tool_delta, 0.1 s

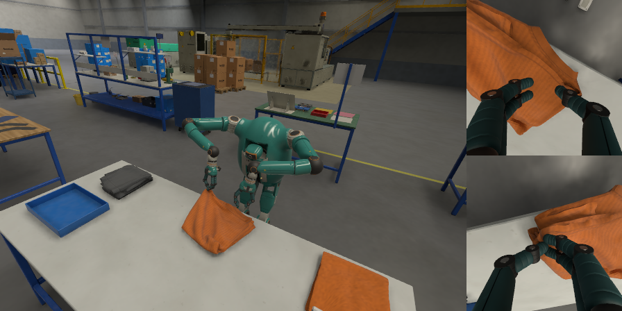R -117 817 1159, -10 97 -24, 77 -8 -64, 0, tips 0 -2 141, 12 6 145, -12 7 145. L 88 803 998, -22 97 -7, 97 21 -13, 34, tips 0 26 145, 12 -25 147, -12 -25 147. Base. Camera 909, 2 45 89, 100 -5 0

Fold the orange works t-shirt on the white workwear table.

R498501497498500501500t500520488i500481490m500480489 L510494499511499489506t500504500i500498500m500497500 B500500500
